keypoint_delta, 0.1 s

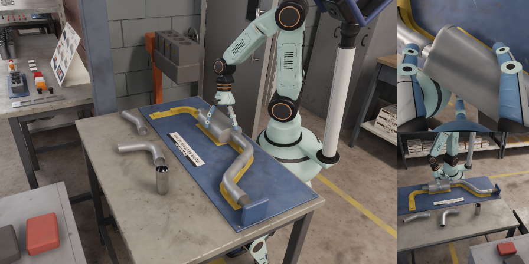R 138 697 1185, 3 95 -31, -49 29 82, 141, tips 0 -91 143, 68 28 150, -66 27 150. Base. Camera 748, 2 53 85, 100 -4 0

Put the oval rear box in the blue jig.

R499469509498502503503499495t500500500i497499501m504500501 B500500500
